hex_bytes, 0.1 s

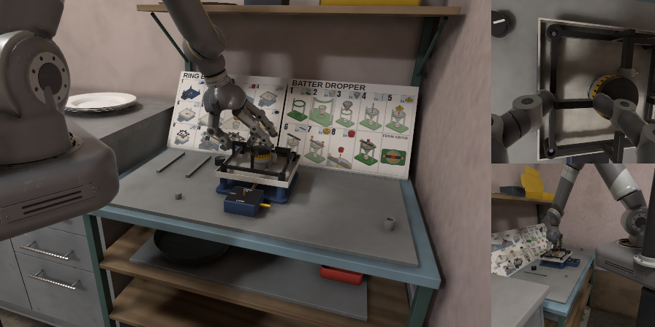R -14 314 898, 30 94 17, 92 -24 -30, 40, tips 0 -32 175, 30 94 176, 0 31 178, -30 95 176. Base. Camera 1231, 1 39 92, 100 -2 0

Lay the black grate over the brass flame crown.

7FE804804800800800B628007F1803800800800800814802800800800800800800
